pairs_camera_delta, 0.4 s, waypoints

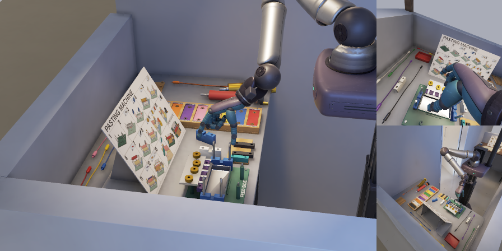R 85 36 1635, -16 96 25, -96 -21 21, 62, tips 15 -5 124, 15 100 125, 6 43 74, -10 40 66, -21 39 60. Base. Camera 1156, -3 -84 -54

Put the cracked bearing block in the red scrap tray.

position x=-9 y=+88 z=-1 rotation rx=-1.9 ry=-4.7 rz=-2.9 grip=+1 thumb thumb_x=+0 thumb_y=+0 thumb_z=+0 index index_x=+0 index_y=+0 index_z=+0 middle middle_x=+0 middle_y=+1 middle_z=-1 ring ring_x=+0 ring_y=+0 ring_z=+0 little little_x=+0 little_y=+0 little_z=-1 | base forward=+0 left=+0 turn_left=+0.0
